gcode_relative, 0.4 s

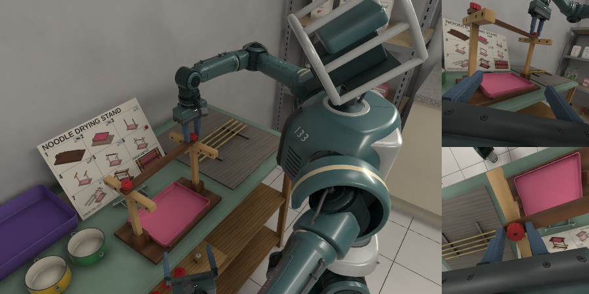R 447 -208 276, 0 0 -100, 56 83 0, 37. L 387 146 123, 38 -92 12, -92 -39 -3, 110. Base. Camera 194 700 932, 13 -79 -60, -99 -16 -1

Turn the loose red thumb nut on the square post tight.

T1 G91 G1 X-0.9 Y0.3 Z-0.4 A0.0 B-0.3 C47.1 S0.0
